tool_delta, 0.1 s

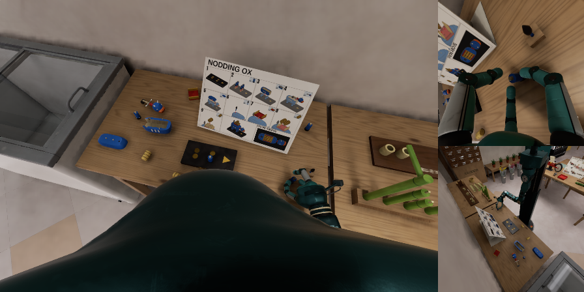R 291 691 209, -6 71 70, 6 71 -71, 37, tips 0 -26 153, 24 14 152, -23 13 153. Base. Head -5 63. Camera 742, 0 89 45, 100 0 0

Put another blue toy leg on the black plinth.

R500500510500500500482t500508500i493496500m508496500
